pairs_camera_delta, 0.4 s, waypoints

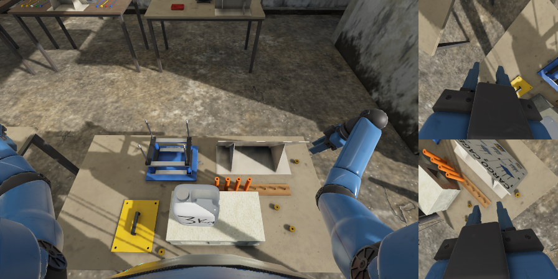R 452 33 806, -40 44 81, 59 -55 59, 38. L -732 35 674, -19 53 83, 88 -28 38, 40. Base. Head 0 54. Camera 979, 0 -58 -81

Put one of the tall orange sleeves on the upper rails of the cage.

R: position x=-102 y=+87 z=+37 rotation rx=+7.6 ry=-15.9 rz=-9.0 | L: position x=+0 y=+0 z=+0 | base forward=+0 left=+0 turn_left=+0.0
